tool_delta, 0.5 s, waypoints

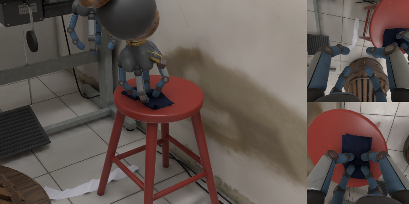R -19 607 1191, 15 98 12, -99 13 10, 37, tips 0 -29 179, 27 0 178, -1 28 178, -27 0 179. L -181 495 1312, 0 100 1, 100 0 -1, 73, tips 0 46 179, 46 0 179, 0 -46 179, -46 0 179. Camera 1078, 0 47 88, 100 -1 0

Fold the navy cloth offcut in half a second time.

R504504501500500500485t500509500i492500500m501492500r510500500 L500500500500500500501t500500500i500500500m500499500r500500500
